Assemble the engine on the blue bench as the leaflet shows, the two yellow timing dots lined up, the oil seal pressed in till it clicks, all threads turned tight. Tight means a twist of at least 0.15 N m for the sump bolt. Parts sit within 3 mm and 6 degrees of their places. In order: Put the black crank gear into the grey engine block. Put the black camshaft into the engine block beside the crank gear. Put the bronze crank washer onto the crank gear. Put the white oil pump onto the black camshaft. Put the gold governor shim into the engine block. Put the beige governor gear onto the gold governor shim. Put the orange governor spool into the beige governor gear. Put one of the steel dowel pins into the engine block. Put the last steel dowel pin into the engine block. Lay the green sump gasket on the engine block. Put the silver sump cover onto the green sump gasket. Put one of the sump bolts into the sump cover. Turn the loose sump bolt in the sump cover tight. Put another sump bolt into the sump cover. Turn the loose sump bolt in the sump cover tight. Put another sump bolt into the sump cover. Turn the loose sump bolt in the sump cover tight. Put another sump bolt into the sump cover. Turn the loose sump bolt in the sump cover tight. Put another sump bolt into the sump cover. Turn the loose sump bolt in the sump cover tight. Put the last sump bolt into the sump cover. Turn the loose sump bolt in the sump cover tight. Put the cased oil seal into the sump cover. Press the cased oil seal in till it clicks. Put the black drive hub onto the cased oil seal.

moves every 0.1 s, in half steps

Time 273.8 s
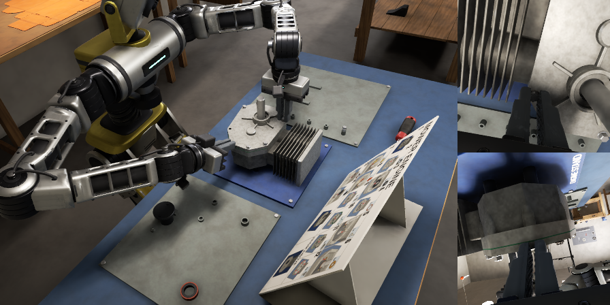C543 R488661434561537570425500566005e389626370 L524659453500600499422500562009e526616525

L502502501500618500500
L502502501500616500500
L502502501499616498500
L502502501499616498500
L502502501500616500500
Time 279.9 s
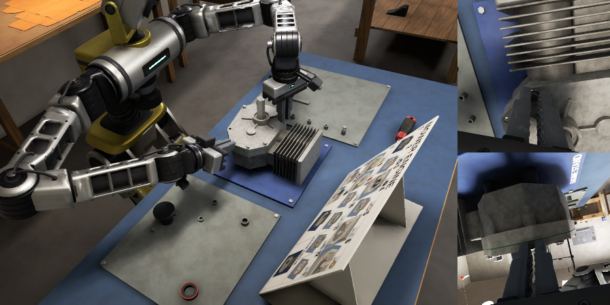C543 R488661434561537570425500566005e388626370 L524659453500600499413500451009e526614525

L501502502500620500500
L501502502500620500500
L501502502500620500500
L503502503500620500500
L503502503500620500500
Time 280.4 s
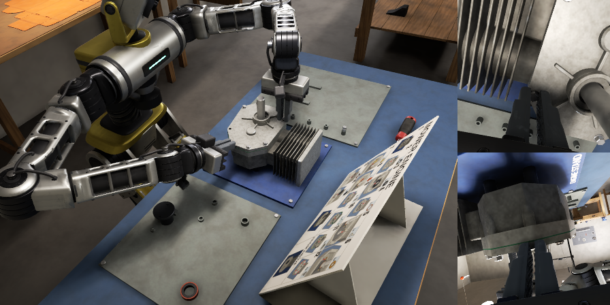C543 R488661434561537570425500566005e389626370 L524659453500600500419500558009e526616525

L502502501499618498500
L502502501499618498500
L502502501500620500500
L502502501500620500500
L502502501500620500500
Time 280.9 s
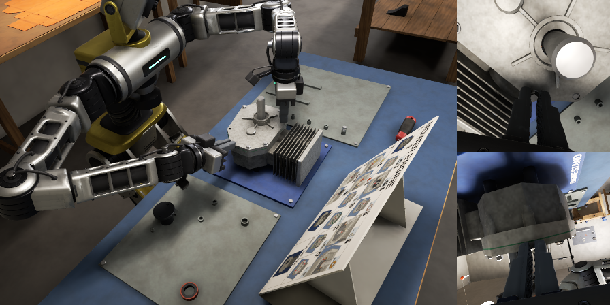C543 R488661434561537569425500566005e389626370 L524659453500600500517500599009e526618524

L502502501500620500500e500498500
L502502501499620498500
L502502501499620498500
L502502501500612500500
L502502499500570500500
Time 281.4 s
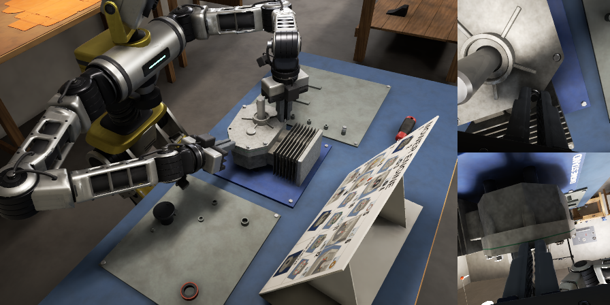C543 R488661434561537569425500566005e389626370 L524659453500600500595500530009e526619524

L502502499500526500500
hold
hold
L502502499500498500510
L502502499500498500507
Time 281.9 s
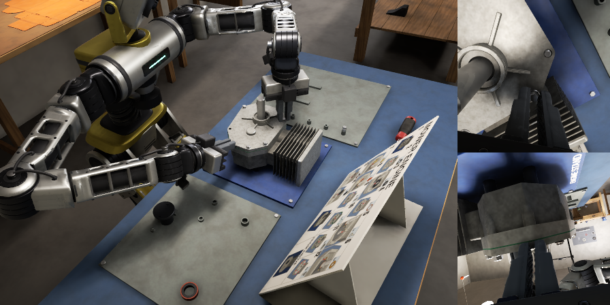C543 R488661434561537569425500566005e389626370 L524659453500600500598500519019e526619524

hold
hold
L501498502500496500500
L501498502500468500500
L500500500500436500500
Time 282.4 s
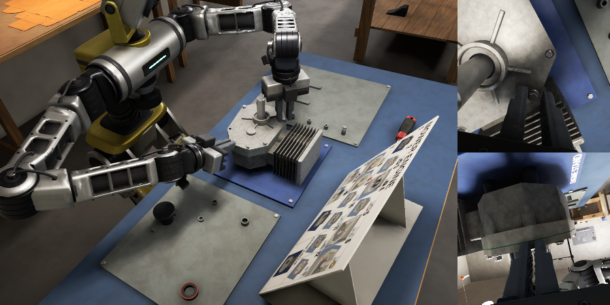C543 R488661434561537570425500566005e389626370 L524659453500600500596500529016e526619524

L500502500500408500500
L500500500500390500500
L501500502500382500500
L502500501498380501500
L502500499498380501500
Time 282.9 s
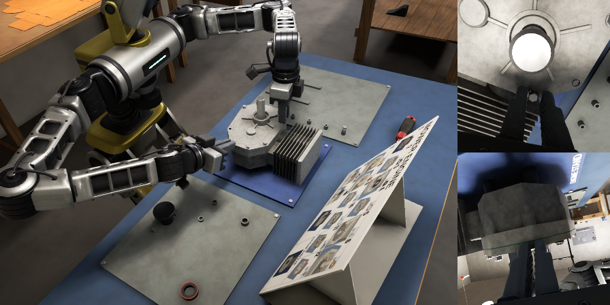C543 R488661434561537570425500566005e389626370 L524659453500600500528500596016e526618524

L500500500501380502500
L500500500501380502500e499486502
L500500500500380500500
L501500502500380500500
L501502502500380500500
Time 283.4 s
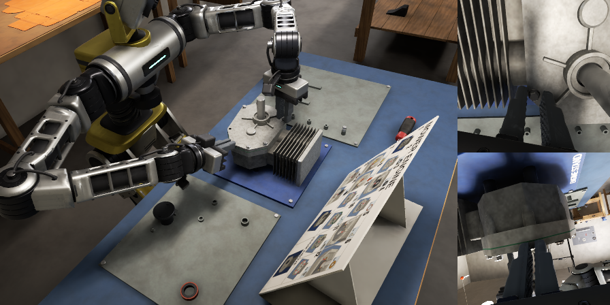C543 R488661434561537569425500566005e389626370 L524659453500600500425500567016e526616525

L500500500500380500500
L500500500500380500500
L500500500500380500500
L502500499500380500500
L502500499500380500500
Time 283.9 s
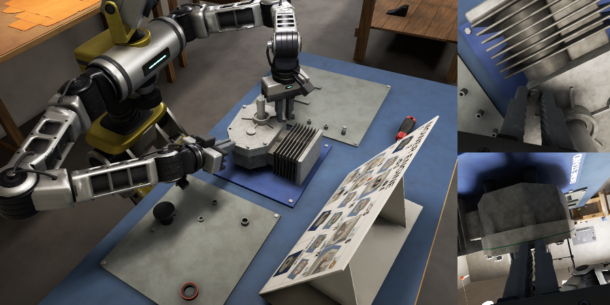C543 R488661434561537570425500566005e389626370 L524659453500600500408500461016e526614525

L501500502500380500500
L501500502498380501500
L500500500498380501500
L500500500501380502500
L500500500501380502500e497484503
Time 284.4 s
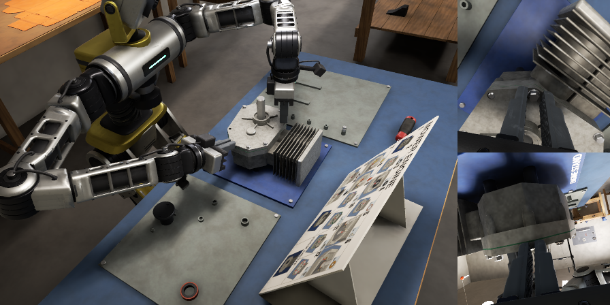C543 R488661434561537569425500566005e389626370 L524659453500600499495499400016e526612525

L501502502500380500500
L501500502500388500500
L502500499501430502500
L502500499
L500500500500496500500
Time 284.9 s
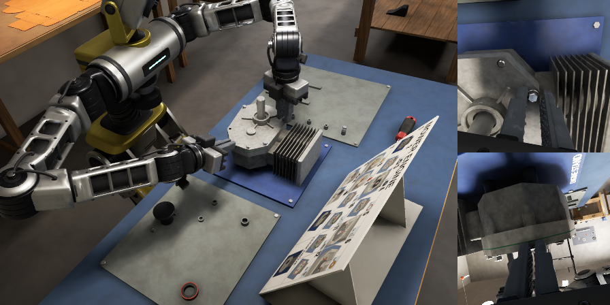C543 R488661434561537570425500566005e388626370 L524659453500600499565500424016e525610526

hold
hold
L501500502500502500484
hold
L500500500500500500500
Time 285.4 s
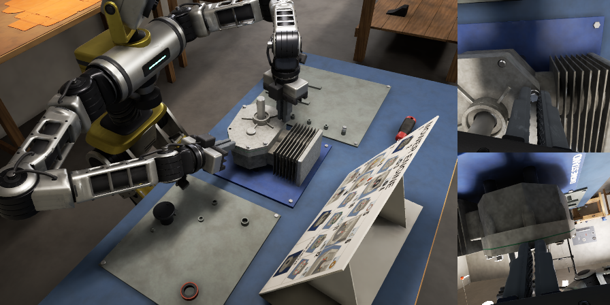C543 R488661434561537570425500566005e388626370 L524659453500600499565500424009e525610526

hold
L500500500500506500500
L500500500500532500500
L500500500500564500500
L501500502500592500500
L501500502500610500500
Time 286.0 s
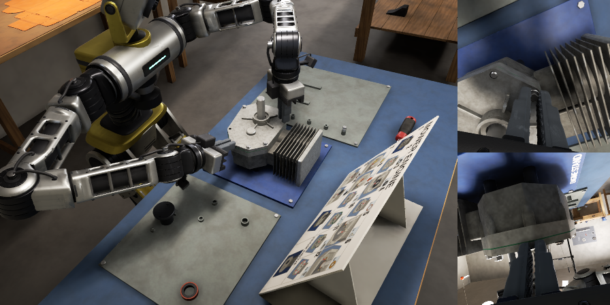C543 R488661434561537570425500566005e388626370 L524659453500600499527500404009e525611525

L501500502500618500500
L501500502500620500500
L501502502499620498500
L501502502499620498500
L501502502500620500500
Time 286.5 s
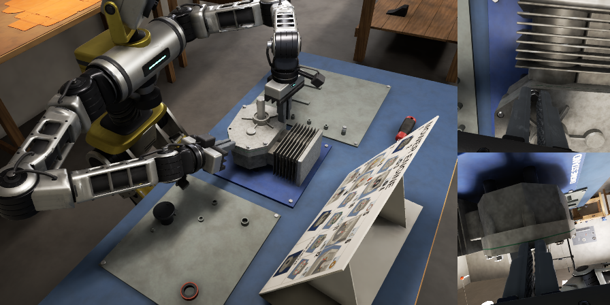C543 R488661434561537570425500566005e389626370 L524659453500600499426500433009e526614525

L501502502500620500500
L501502502500620500500
L501502502500620500500
L502502501500620500500
L502502501500620500500
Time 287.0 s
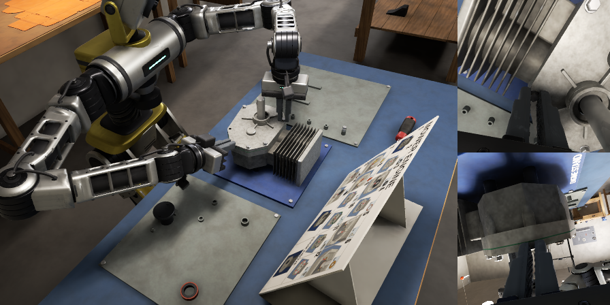C543 R488661434561537570425500566005e389626370 L524659453500600499408500538009e526616525

L502502501500620500500e500500500
L502502501499620498500
L502502501499618498500
L502502501499618498500
L502502501500620500500
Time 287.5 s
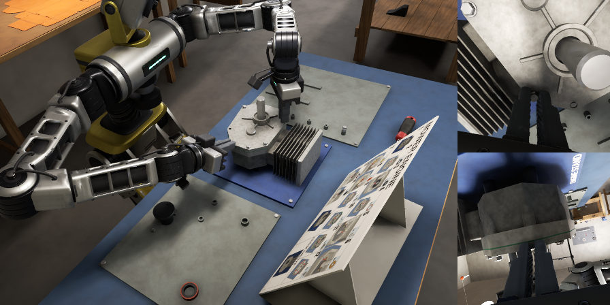C543 R488661434561537569425500566005e389626370 L524659453500600499494501600009e526617525

L502502501500620500500
L502502501499620498500
L502502501499620498500
L502502501500620500500
L502502501500612500500
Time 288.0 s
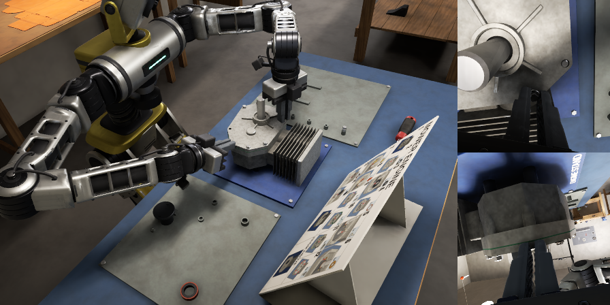C543 R488661434561537569425500566005e389626370 L524659453500600499587501548009e526619524

L502502501500570500500
L502502499500526500500
hold
hold
L502502499499500498510
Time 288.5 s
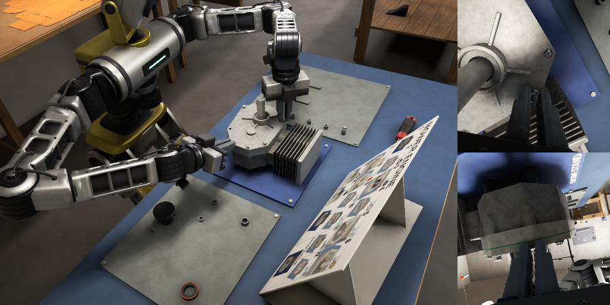C543 R488661434561537569425500566005e389626370 L524659453499600500598501519009e526619524

L502502501499500498507
L502502499500498500500
L500500500
L500498500500494500500
L500498500500468500500
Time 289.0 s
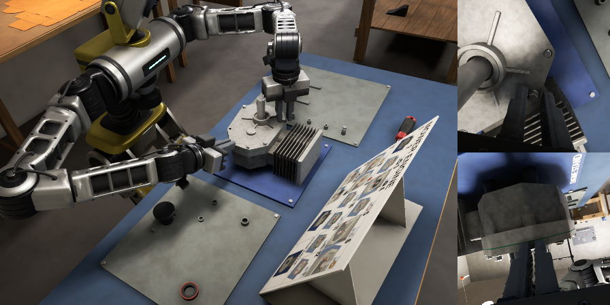C543 R488661434561537570425500566005e388626370 L524659453500600500598500520016e526619524

L500500500500436500500
L500500500500408500500
L501500502500390500500
L501500502500382500500e500488506
L500502500500380500500
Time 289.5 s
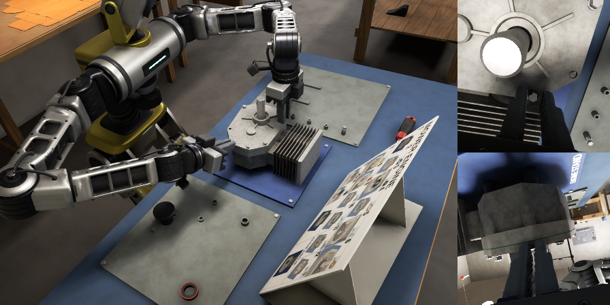C543 R488661434561537570425500566005e388626370 L524659453500600500548500587016e526618524

L500500500498380501500
L500500500499380502500
L502500501501380502500
L502500499500380500500
L500500500500380500500
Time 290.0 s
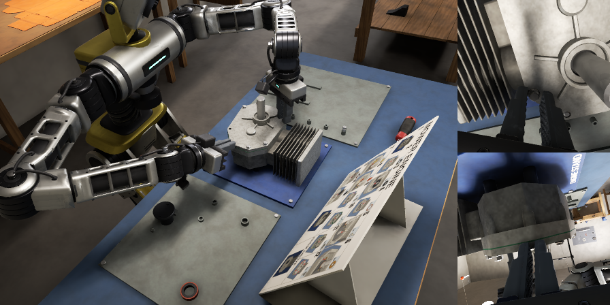C543 R488661434561537570425500566005e388626370 L524659453500600500442500581016e526617525

L501500502500380500500
L501502502500380500500
L500502500500380500500
L500500500500380500500
L500500500500380500500
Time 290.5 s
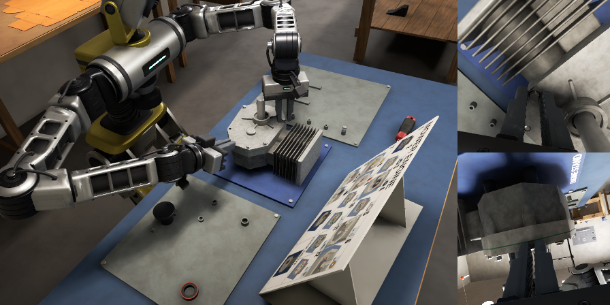C543 R488661434561537570425500566005e389626370 L524659453500600500401500483016e526615525

L500500500498380501500e499486502
L502500499498380501500
L502500501501380502500
L501500502501380502500
L500500500500380500500
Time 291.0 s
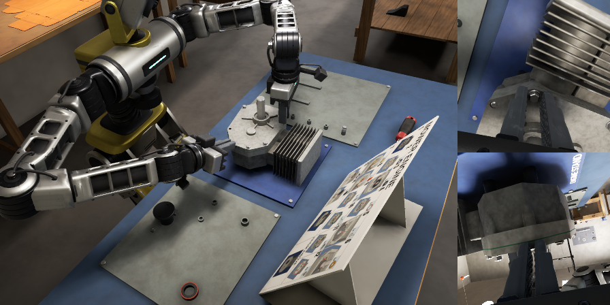C543 R488661434561537570425500566005e389626370 L524659453500600499473499404016e526613525

L500500500500380500500
L500500500501380502500
L501500502501388502500
L501500502500430500500
hold
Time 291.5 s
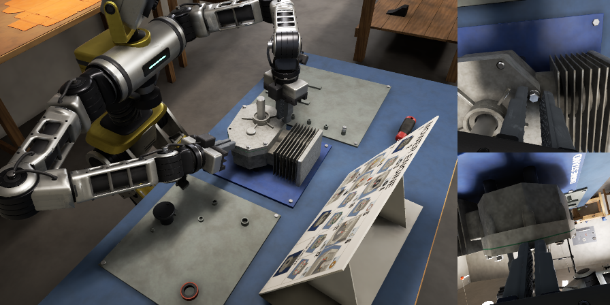C543 R488661434561537570425500566005e389626370 L524659453500600499564500423016e525611526

L502500499500496500500
hold
hold
L501502502500502500484
hold
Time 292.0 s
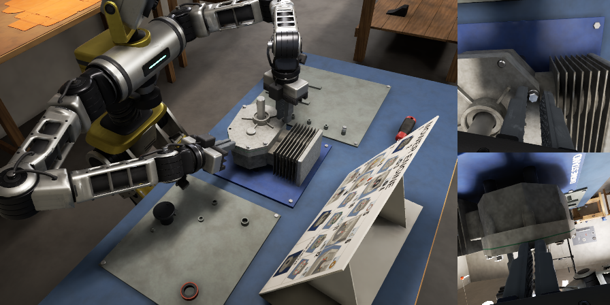C543 R488661434561537570425500566005e389626370 L524659453500600499565500424009e525611526

L500500500500500500500
hold
L500500500500506500500
L500500500500532500500
L500500500500564500500
L500500500500592500500
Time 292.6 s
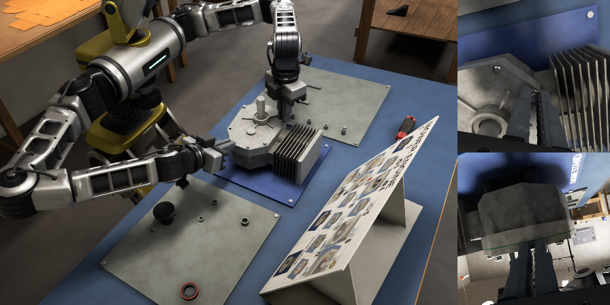C543 R488661434561537570425500566005e388626370 L524659453500600500545500411009e526611525

L500500500500610500500
L500500500500618500500
L501500502500620500500
L501500502500620500500e501502502
L501500502500620500500
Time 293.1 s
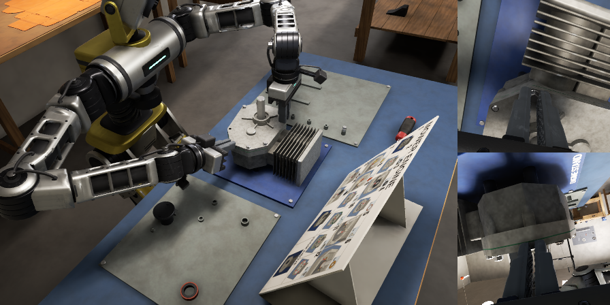C543 R488661434561537570425500566005e389626370 L524659453500600500442500418009e526613525

L501500502500620500500
L501500502500620500500
L501500502500620500500
L501502502498620501500
L501502504498620501500
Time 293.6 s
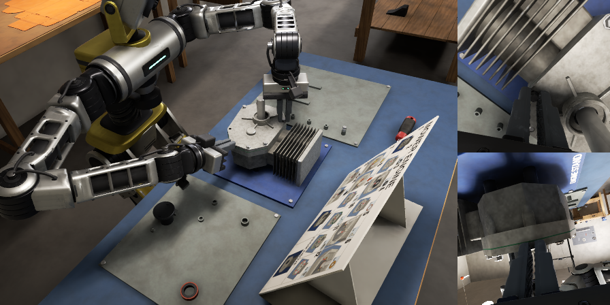C543 R488661434561537570425500566005e389626370 L524659453500600500401500517009e526616525

L503502503500620500500
L503502503499620498500
L503502503499618498500
R504502507 L502502501501618498500
L502502501501620498500
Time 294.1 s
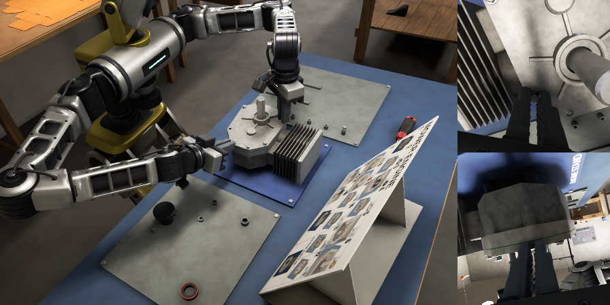C543 R488661434561537569425500566005e389626370 L524659453500600499472501596009e526618525

R502502506 L502502501500620500500
L502502501500620500500
L502502501500620500500
L502502501500620500500
L502502501499620498500
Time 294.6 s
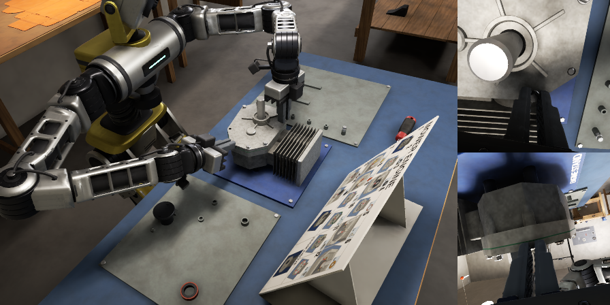C543 R488661434561537569425500566005e389626370 L524660453499600500575501567009e526619524

L502502499499612498500
L502502499500570500500
L502502499500526500500
hold
hold
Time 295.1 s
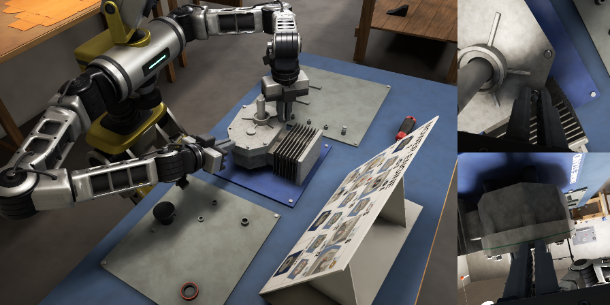C543 R488661434561537569425500566005e389626370 L524660453500600500598500518009e526620524

L502502499500498500510
L502502499500498500507
hold
hold
L500498500500496500500
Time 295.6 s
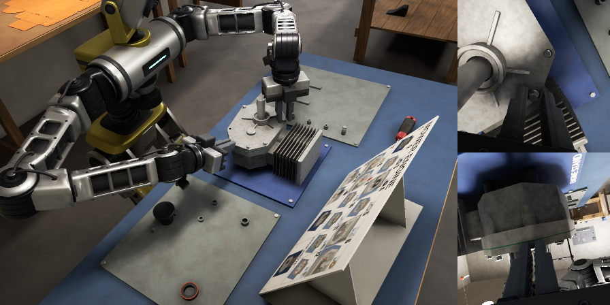C543 R488661434561537570425500566005e389626370 L524660453500600500598500519016e526620524

L500500500500468500500e500494500
L501500502500436500500
L501500502500408500500
R502504506 L501500502500390500500
L500500500500382500500
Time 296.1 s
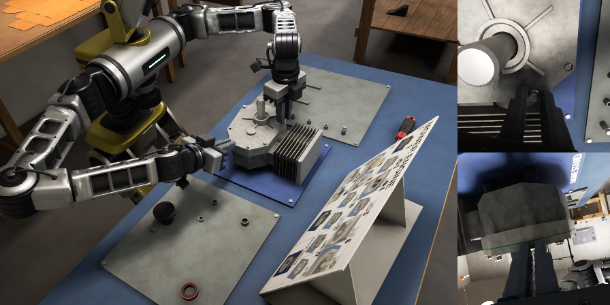C543 R488661434561537570425500566005e389625370 L524660453500600500567500574016e526619524

L502500499498380501500
L502500499498380501500e499488504
L501500502501380502500
L500500500501380502500
L500500500500380500500
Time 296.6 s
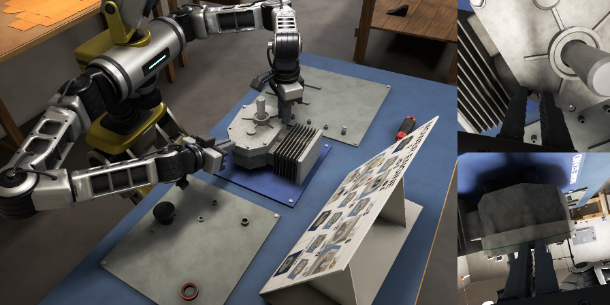C543 R488661434561537569425500566005e389626370 L524660453500600500462500592016e526617525

L501500502500380500500
R502502506 L501500502500380500500
L502500499500380500500
L500500500500380500500
L500502500500380500500
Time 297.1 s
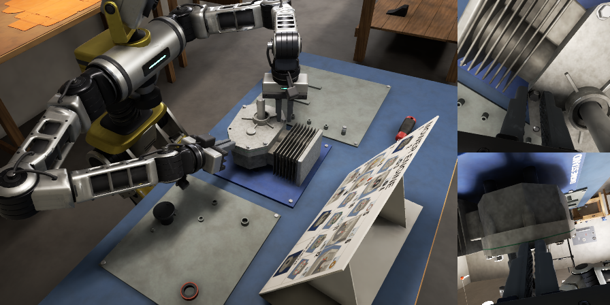C543 R488661434561537570425500566005e389626370 L524660453500600500400500505016e526615525

L500502500500380500500
L500500500498380501500
L501498502498380501500
L502500501501380502500e498488501
L502502499501380502500
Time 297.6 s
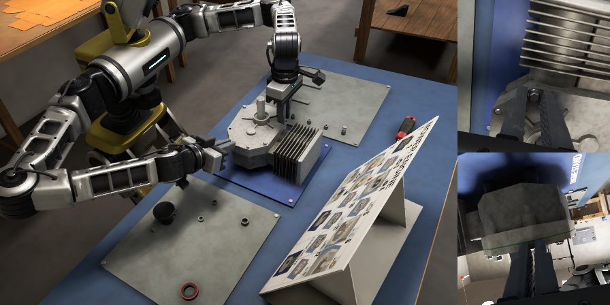C543 R488661434561537569425500566005e388626370 L524660453500600499452499412016e526614525

L500500500500380500500
L501500502500380500500
L501500502501380502500
L500500500501388502500
L500500500500430500500
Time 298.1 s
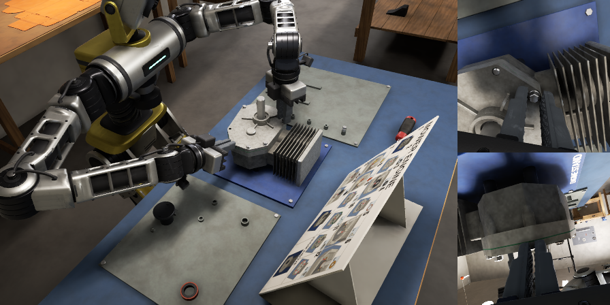C543 R488661434561537570425500566005e388626370 L524660453500600499557500418016e526611526

L500500500500474500500
hold
hold
L500500500500502500484
hold
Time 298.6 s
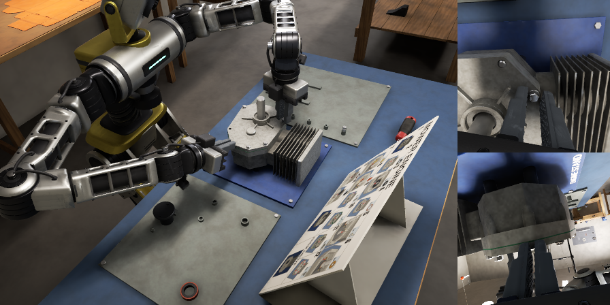C543 R488661434561537570425500566005e388626370 L524660453500600499566500425009e525611525

hold
hold
L501500502500506500500
L501500502500532500500
L501500502500564500500
L501500502500592500500
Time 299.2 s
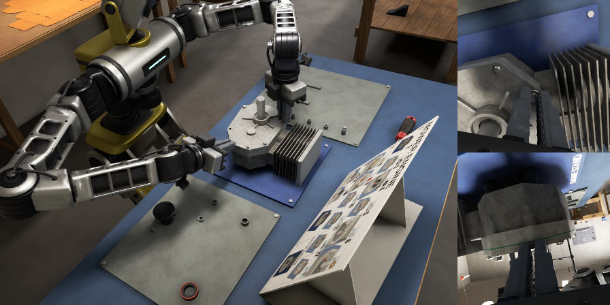C543 R488661434561537570425500566005e388626370 L524660453500600499545500411009e526612525

L501500502500610500500
L501500502500616500500
L501500502500618500500e500502500
L501500502499620498500
L501500502499620498500
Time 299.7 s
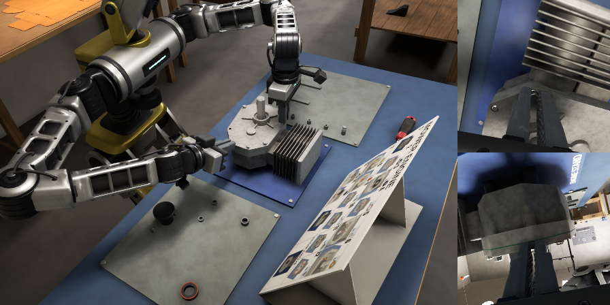C543 R488661434561537570425500566005e388626370 L524660453500600500443500418009e526613525

L501500502500618500500
L501500502500618500500
L501500502500618500500
L501500502500618500500
L502500501500620500500
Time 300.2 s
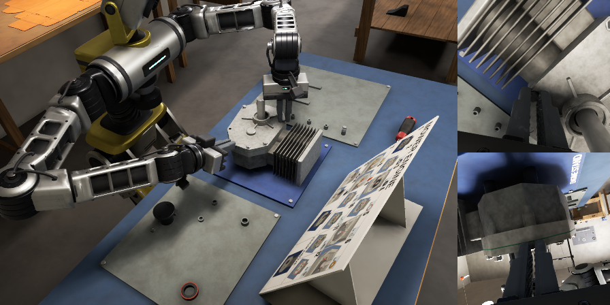C543 R488661434561537570425500566005e388626370 L524660453500600499401500514009e526616525

L502500501500620500500
L502500501500618500500
L502500501500618500500
L502500501499618498500
L502502501499618498500
